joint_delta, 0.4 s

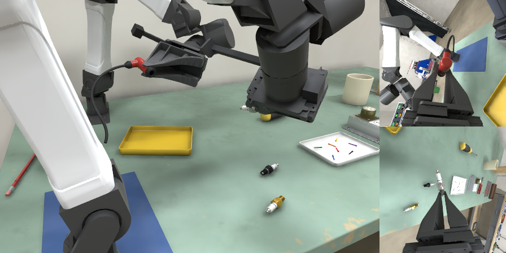R joints 2 -14 123 37 64 65, 363 -178 954, 48 46 -74, 63 41 66, 9. L joints 41 11 109 37 10 39, 182 -34 1006, -59 -79 -17, -13 30 -95, 19. Camera 107 -576 1124, 26 87 -41, 96 -29 0

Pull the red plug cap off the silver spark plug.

R514518480526507489495 L500472508502519493495
